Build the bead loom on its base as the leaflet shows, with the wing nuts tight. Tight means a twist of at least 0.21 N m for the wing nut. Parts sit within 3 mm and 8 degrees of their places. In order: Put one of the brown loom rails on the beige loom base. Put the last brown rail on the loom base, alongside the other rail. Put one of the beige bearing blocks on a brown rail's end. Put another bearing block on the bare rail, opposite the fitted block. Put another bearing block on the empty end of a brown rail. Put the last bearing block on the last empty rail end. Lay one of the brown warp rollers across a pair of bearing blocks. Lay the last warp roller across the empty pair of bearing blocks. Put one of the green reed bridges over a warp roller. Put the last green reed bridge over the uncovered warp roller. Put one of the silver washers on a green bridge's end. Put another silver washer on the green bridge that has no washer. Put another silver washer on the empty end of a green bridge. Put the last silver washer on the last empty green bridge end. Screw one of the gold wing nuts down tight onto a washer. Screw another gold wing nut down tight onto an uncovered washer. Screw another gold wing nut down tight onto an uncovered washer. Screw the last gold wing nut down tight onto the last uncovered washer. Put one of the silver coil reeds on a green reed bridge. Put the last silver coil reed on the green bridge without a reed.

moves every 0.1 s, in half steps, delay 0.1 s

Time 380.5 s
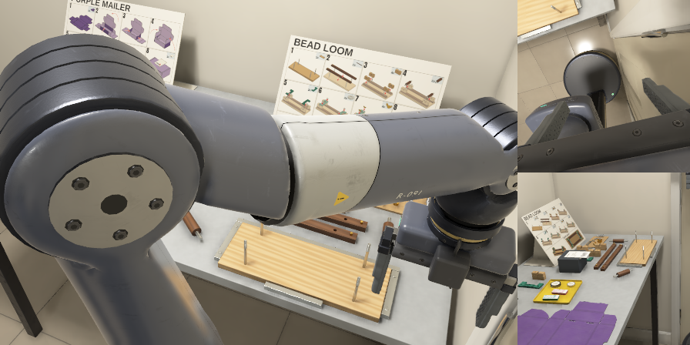C539 R555618336500600500592500462110e481536302

hold
B502502500
B509509500
B517517500
B525525500
B533533500
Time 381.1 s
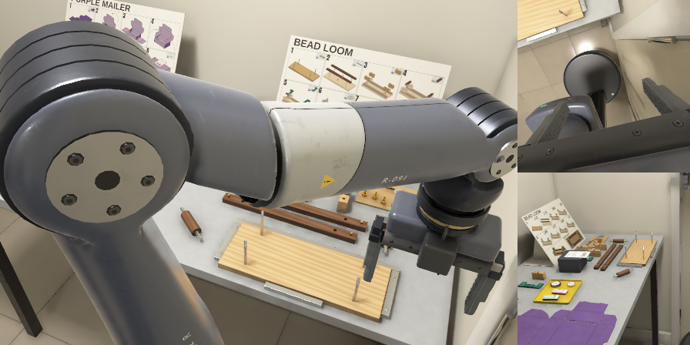C539 R553618342500600501592500462110e479536307

B538538499
B542542499
B544544500
B545545500
B544545499
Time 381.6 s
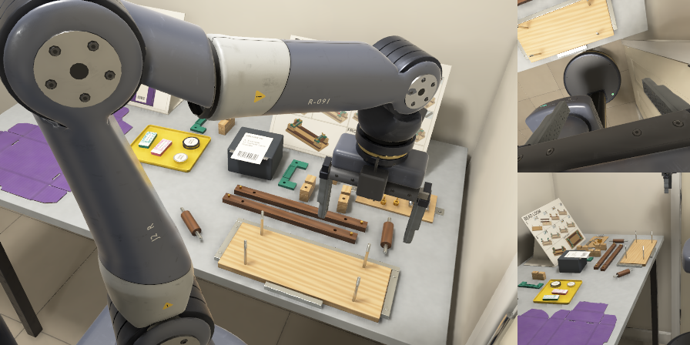C539 R540618371500600501592500462110e468536335

B542542499
B538538500
B532531500
B525524500
B517517500
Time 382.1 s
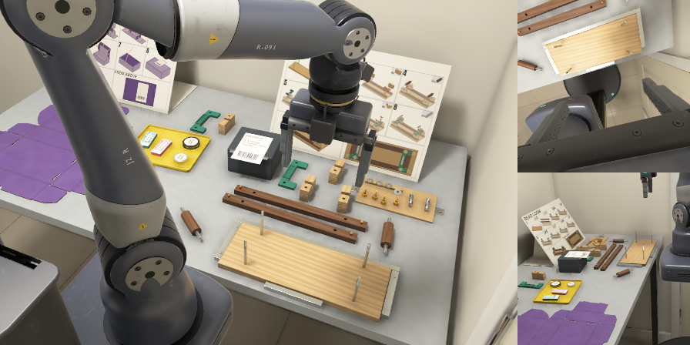C539 R529618398501600500592500462110e456536363

B508509500
hold
hold
hold
hold
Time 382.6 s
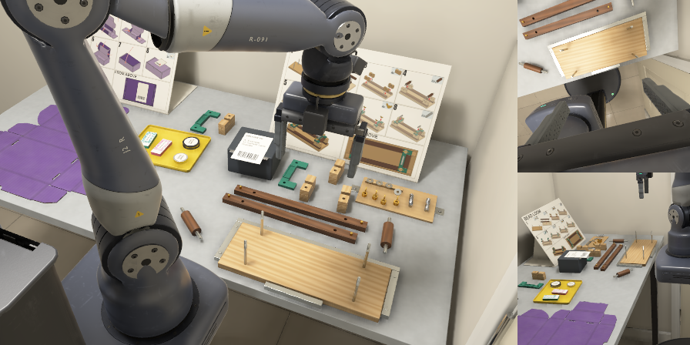C539 R528618402500600500592500462110e453536369

R496500524500508500500
R491502551498516500460
R487506577498528500460
R483512598500538500460
R480524612502548500460
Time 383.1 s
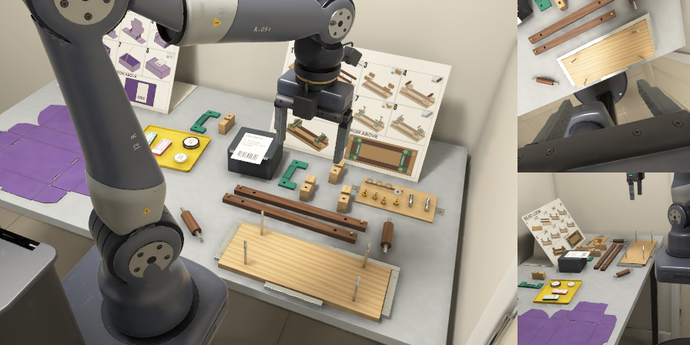C539 R525619415500600499585499447091e457536370

R479536618502558500460
R480552616502566500460
R482568608502570500465
R482584594502570500500
R483600584502570500500
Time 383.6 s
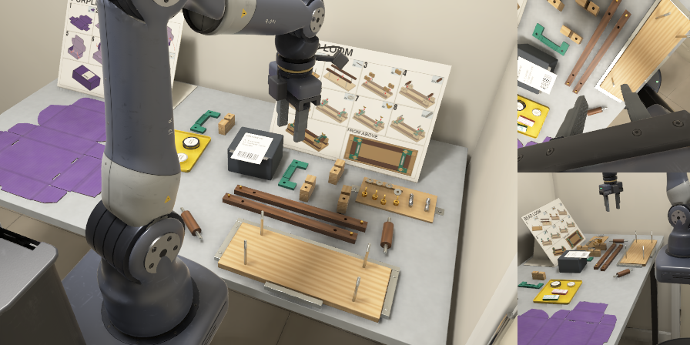C539 R520633446500600499542499409046e470538384

R488610565502568500500
R493618551502566500500
R495618535502560500500
R496612522502552498500
R499596510502540498500
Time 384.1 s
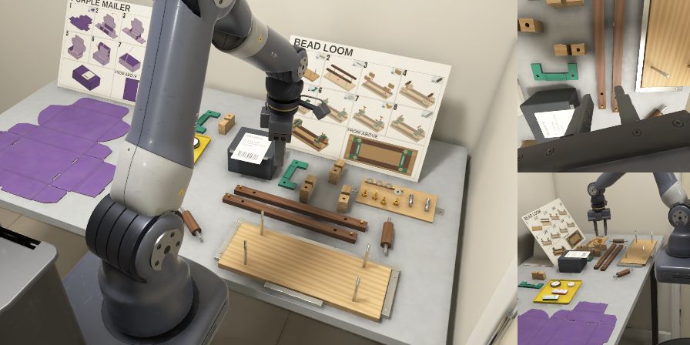C539 R517664461500600499483499402034e483547407

R500580504502530500500
R500558500502520500500
R500540498502512500500
R500520498
hold
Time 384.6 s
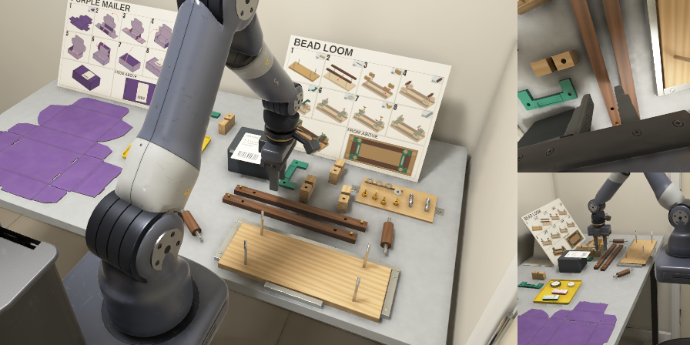C539 R517681462500600500462500408034e489555418

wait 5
R500498498
hold
hold
hold
R506516495
R509534493
R512540495
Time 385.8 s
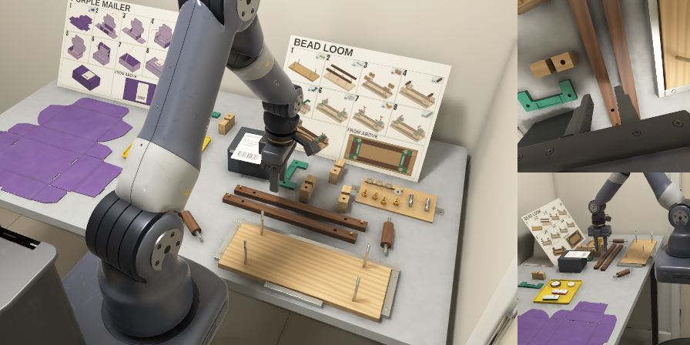C539 R517683462500600500462500408034e490556419

R508540495
R504534496
R500530498
R500522498
R500514500
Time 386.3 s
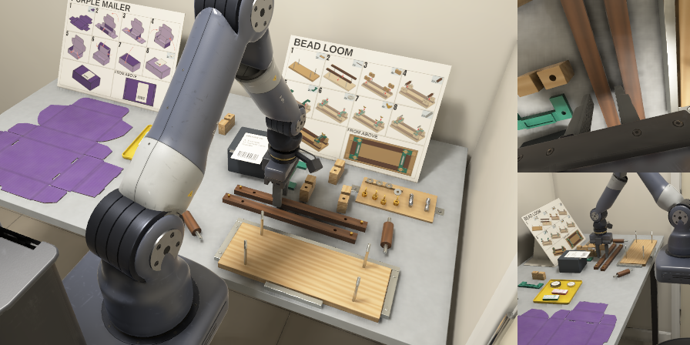C539 R519693461500600500462500408034e495562424

hold
R500500498500500500466
R500498498
hold
hold
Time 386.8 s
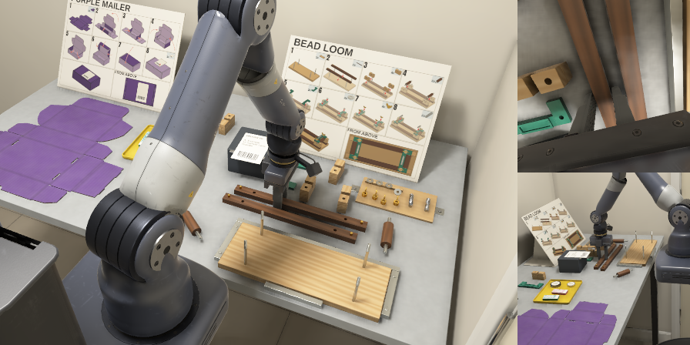C539 R519695461500600500462500408022e496563425

R500496500
R500476498
R499450494
R500424482500502500500
R501410464
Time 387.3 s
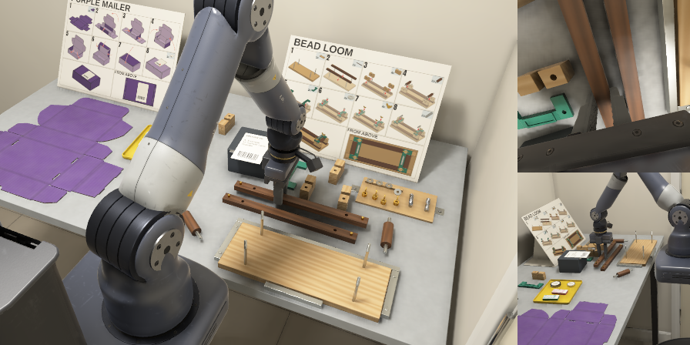C539 R519690461500600500462500408021e494560422

R500412432
R499426404500502500500
R500450390
R500472388498502500500
R501488400
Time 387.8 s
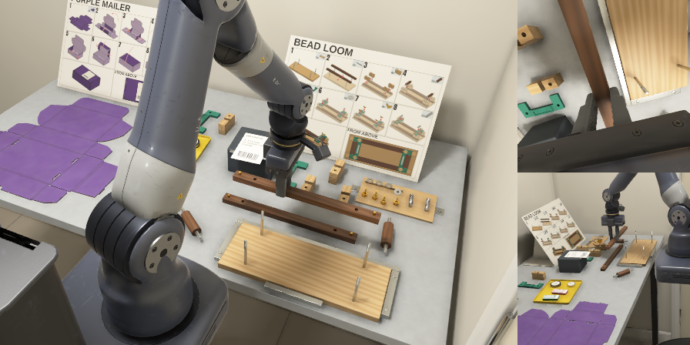C539 R519669441500600501460501408021e485545400

R501498420
R501512448
R501522472
R501516486
R500504496500502500500
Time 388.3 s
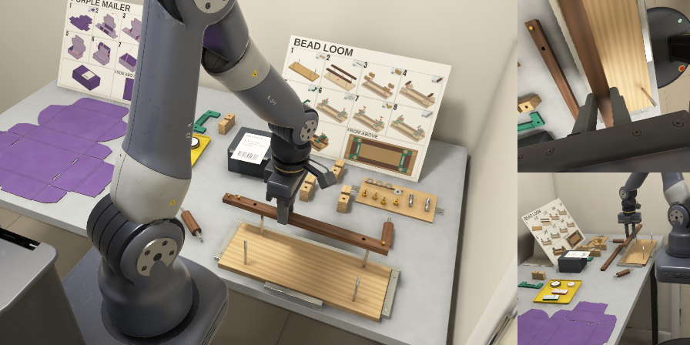C539 R519670423500600500460500408021e483542392

hold
hold
hold
hold
R515504511500496498500
R530508521500494498500
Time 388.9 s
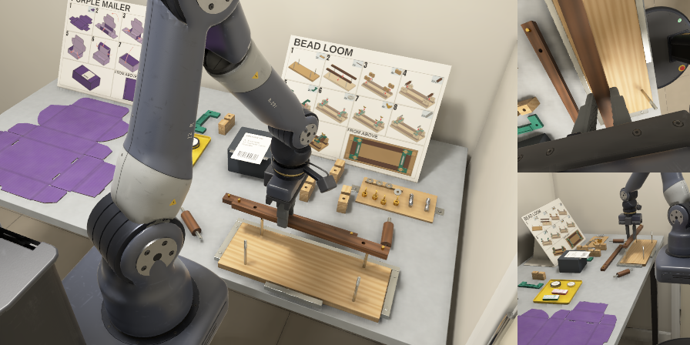C539 R520671422500600500459500409021e484542392

R524506516500496500500
hold
hold
hold
hold
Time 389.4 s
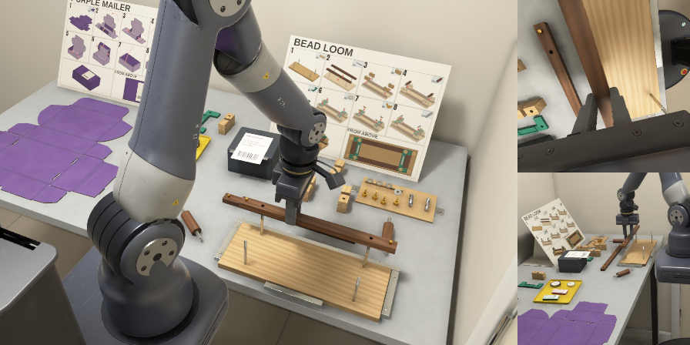C539 R523672425500600500462500408021e487543394

R500502500
R500504500
R500506500
R500508500
R500510498
R500510498
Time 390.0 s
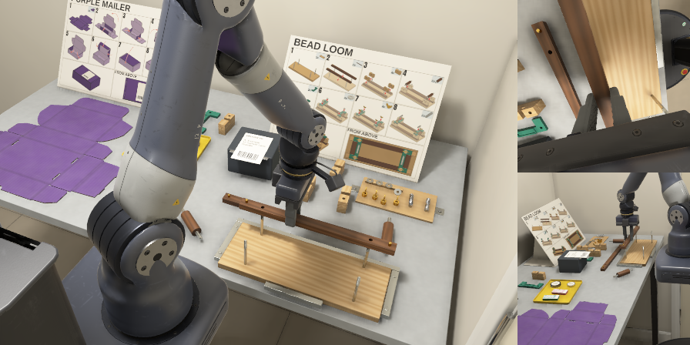C539 R523674425500600500462500408021e488544395

R500510500
R498510500
R500510500
R500510498
R500510498
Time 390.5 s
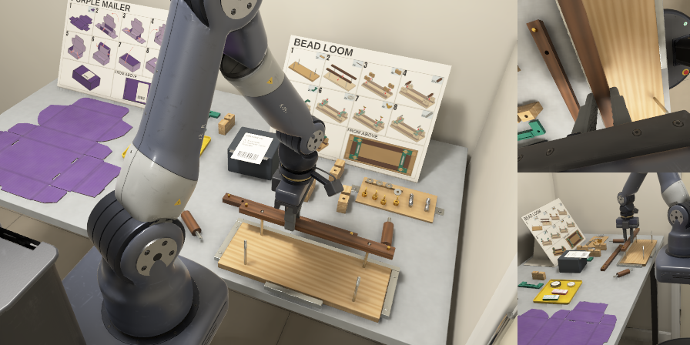C539 R523677425500600500462500408021e490545397

R500510498
R500510500
R500510500
R500510500
R498510498
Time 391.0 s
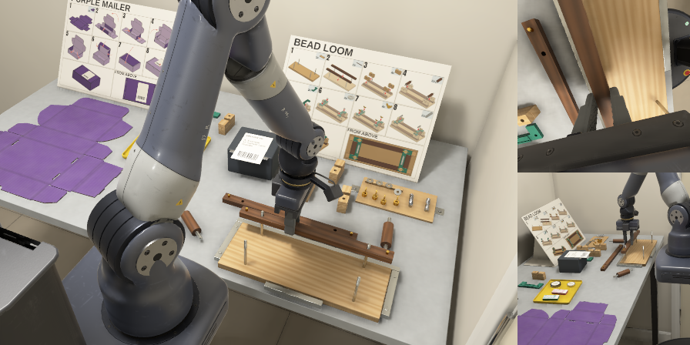C539 R524680425500600500462500408021e492547399

R498512498
R500512500
R500510500
R500508498
R500510498
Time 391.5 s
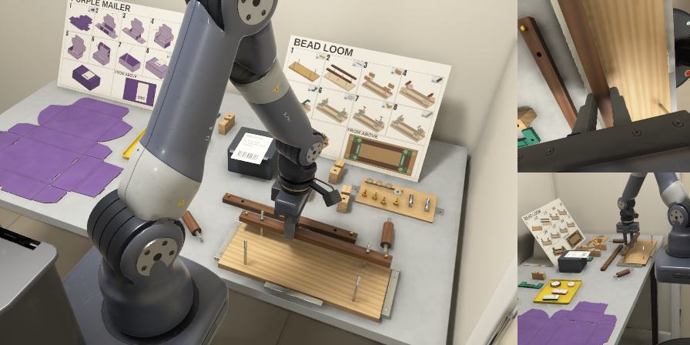C539 R523683425500600500462500408021e495549401

R500510500
R500510500500500502500
R500510498
R500510498
R500510500
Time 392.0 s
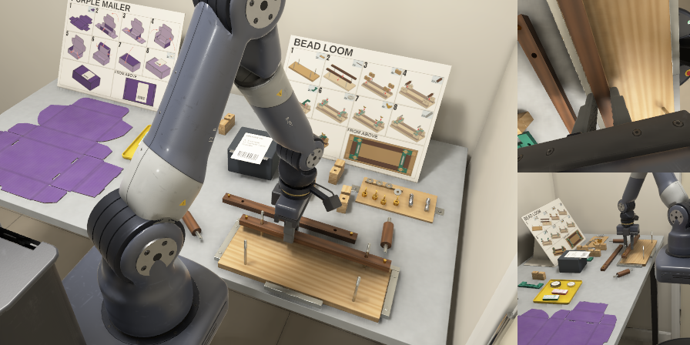C539 R523686425499600500462500408021e497550403

R500510500
R500510500
R500510498
R500510498
R500510498
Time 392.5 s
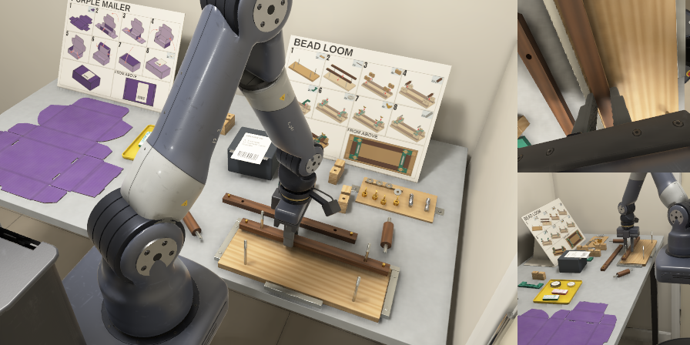C539 R523689425499600500462500408021e499552405

R500510500
R500510500
hold
R500498498
hold
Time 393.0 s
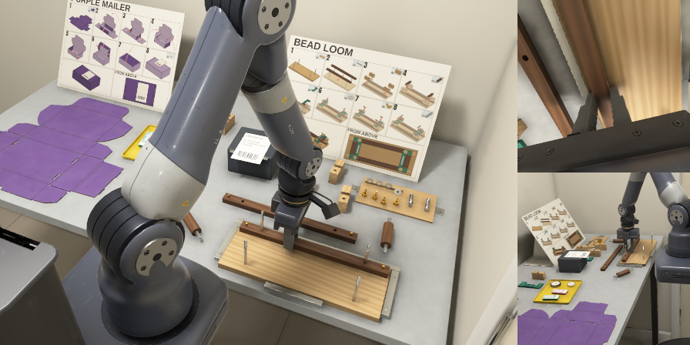C539 R524691425500600500462500408021e501553406

hold
R500500500
hold
hold
R498500500500500500513
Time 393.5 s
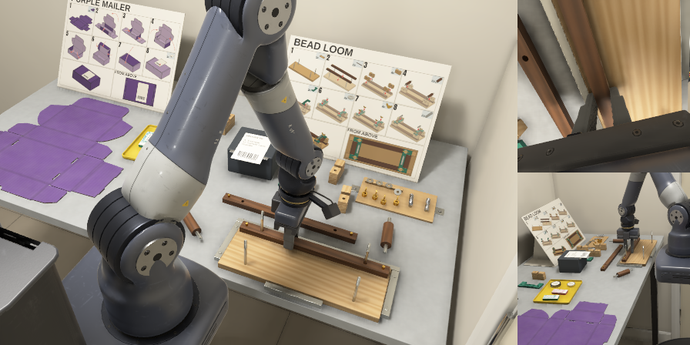C539 R524691425500600500462500408021e501553406

hold
hold
hold
R500488498500498500500
R500468498
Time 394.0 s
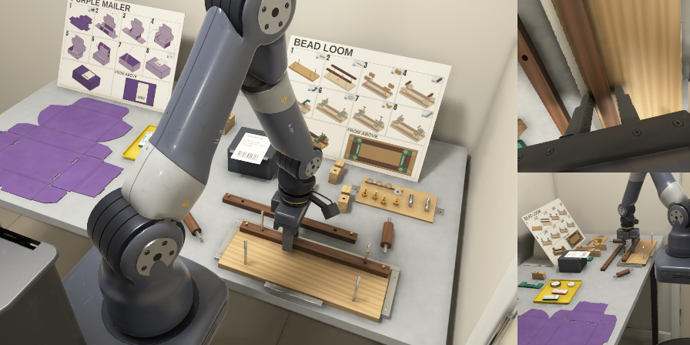C539 R523691425500600500462500408034e501553406

R500458500500478500500
R504460504500444500500
R507470507500422500500
R509480511500416500500
R511486515500416500500
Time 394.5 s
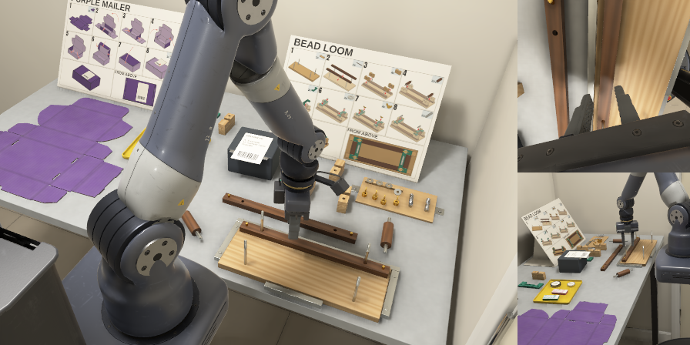C539 R524682426500600500505500400034e494548401

R513488515500416500500
R513492515500416500500
R513494515500416502500
R513496515500416502500
R513496515502416500500
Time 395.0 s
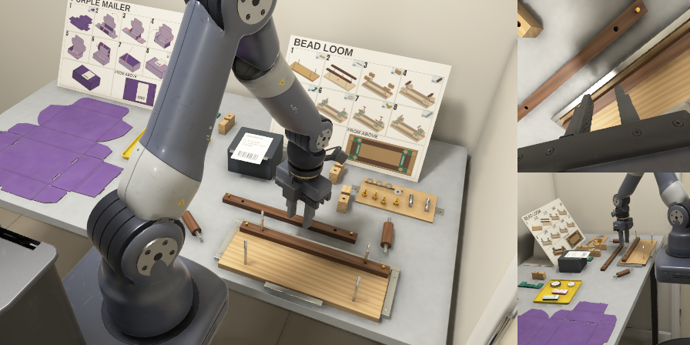C539 R528679431500600500576500435034e494549401

R511498515502416500500
R511498515500414500500
R513500515500414500500
R513500515500416500500
R513500515500416500500
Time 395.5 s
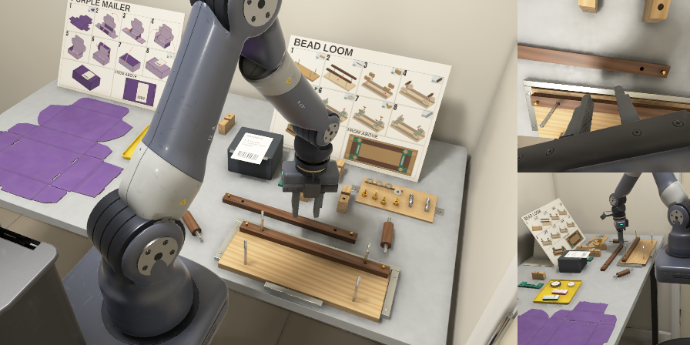C539 R532679435500600500600500509034e496550403

R514498517500416500500
R514500519500416500500
R516502519500416500500
R514506517500422500500
R511514513502434500500
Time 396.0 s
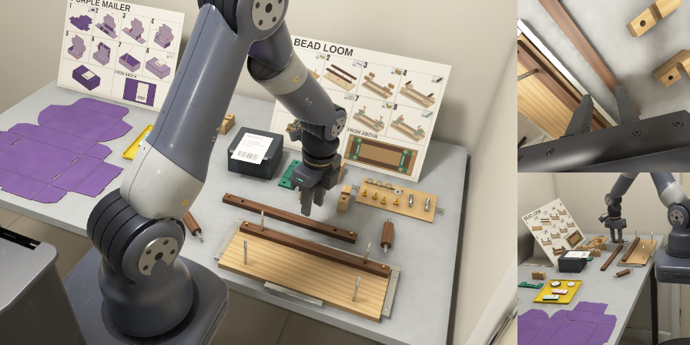C539 R536679440500600500563500578034e498552406

R507514509502454500500
R502508502500480500500
hold
hold
R492516503
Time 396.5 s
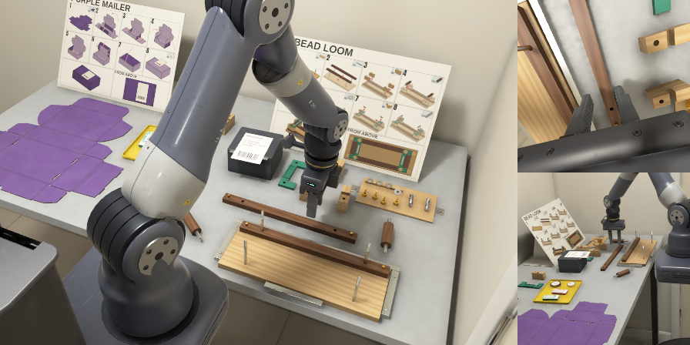C539 R537682442500600500539500592034e500555408

R486532505
R486540505
R488538503
R492536501
R498530500
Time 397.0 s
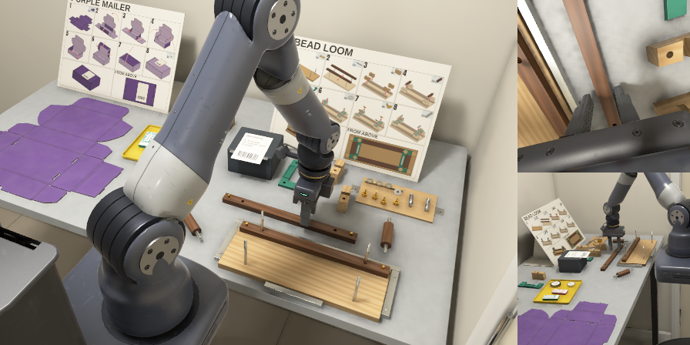C539 R534691443500600500540500592034e503559413

R500520500
R500512498
R500506498
R500502498500502500466
hold
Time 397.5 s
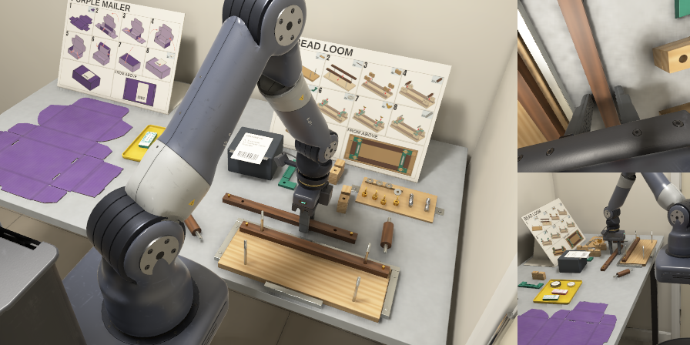C539 R534695443500600500540500592034e505562415

hold
hold
hold
hold
R500494500
R500476500
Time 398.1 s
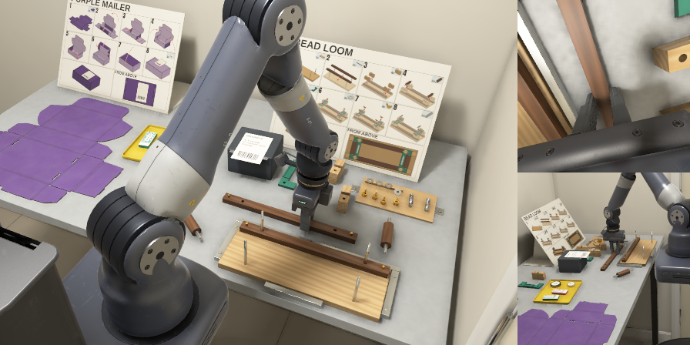C539 R534695443500600500540500591021e505562415

R500456496
R501434486
R503420472
R507418445
R511424419
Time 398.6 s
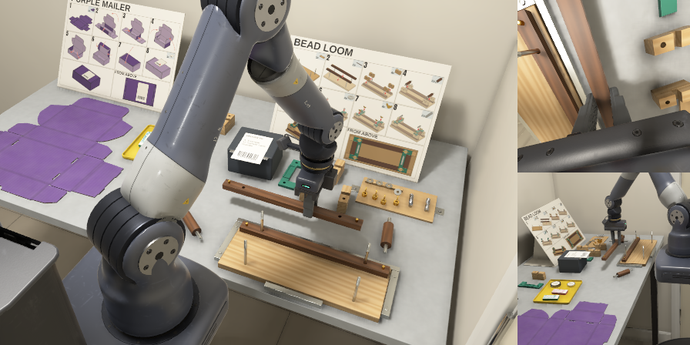C539 R535679439500600500540500592021e499553407

R515442400
R516462390
R516478392
R515488402500502500500
R513498417
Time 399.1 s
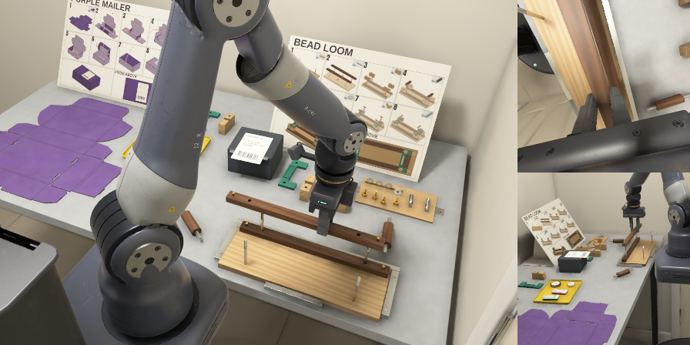C539 R539668412500600501541499591021e491544388

R510506431498500500500
R508516457
R504522478
R501516492
hold
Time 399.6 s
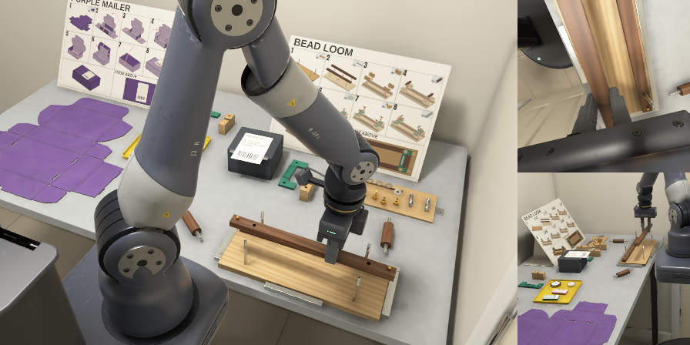C539 R541671398500600500541500591021e493543383

hold
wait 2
R485504487500498502500
R472506476500496502500
R478504482500496500500
R491500495
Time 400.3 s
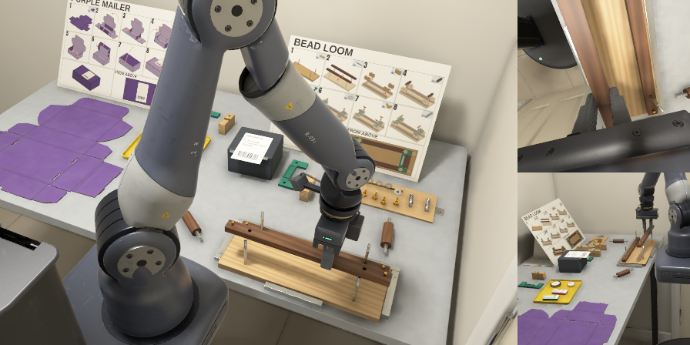C539 R538672396499600500539500592021e493543382

hold
hold
R500500500
R500502500
R500504500
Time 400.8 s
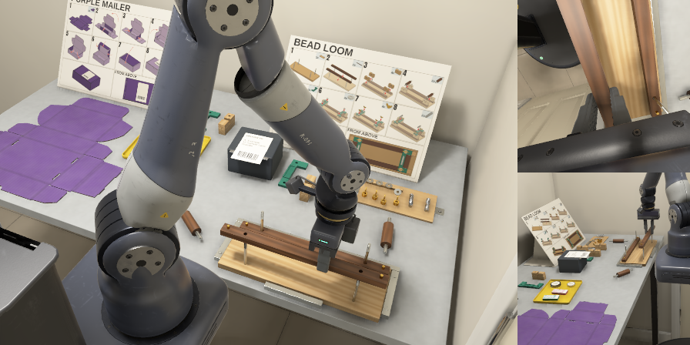C539 R537672395500600500539500592021e493543382

R500506500
R498510500
R498510500
R500510498
R500510498
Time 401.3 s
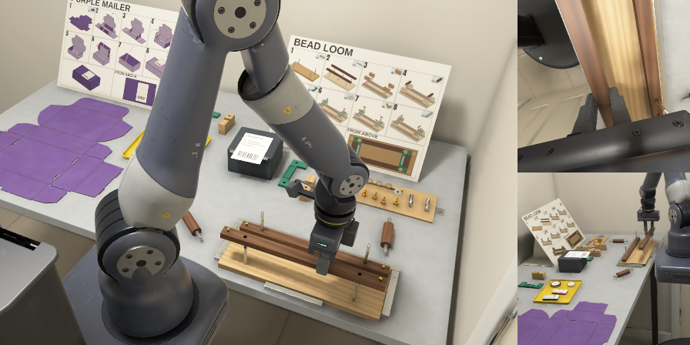C539 R537675395500600500539500592021e495544382

R500510500
R500510500
R500512500
R498512500
R498510500
